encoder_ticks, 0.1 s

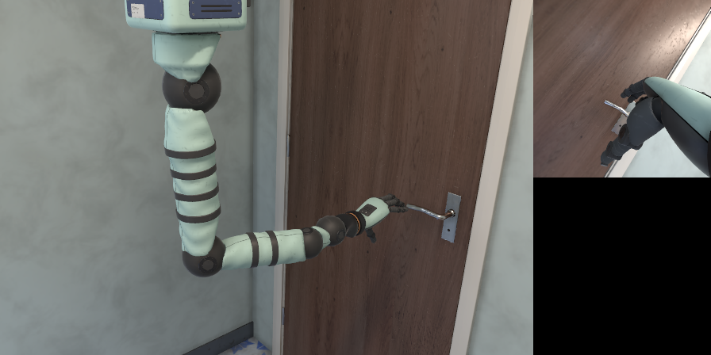R joints 23 -4 101 -22 -9 3, 550 -89 1019, 77 -1 -64, 64 -1 77, 96, tips 15 -12 123, 26 105 124, 5 107 125, -16 106 122, -39 99 105. Torso joints 395. Base. Camera -515 -841 1614, 60 72 -35, 77 -64 1
2306,2005,3196,1795,1940,2078,96,15,-12,123,26,105,124,5,107,125,-16,106,122,-39,99,105,395,0,0,2048

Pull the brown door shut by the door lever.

done
